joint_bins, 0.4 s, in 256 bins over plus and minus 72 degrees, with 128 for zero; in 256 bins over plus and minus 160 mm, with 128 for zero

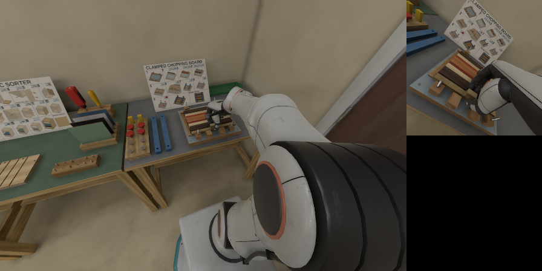R joints 22 -13 129 25 31 -55, 536 -114 80, 10 -2 -99, 99 0 10, 29, tips 21 42 176, 34 92 178, 9 91 177, -14 57 88, -31 57 80. Torso joints 369. Base. Head -19 47. Camera 16 130 595, 65 -22 -73, -33 -94 0

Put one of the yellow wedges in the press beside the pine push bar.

128 125 124 119 135 134 54 128 128 128 128 128 128 128 128 128 128 128 131 128 128 130 128 128 128 128 128 128
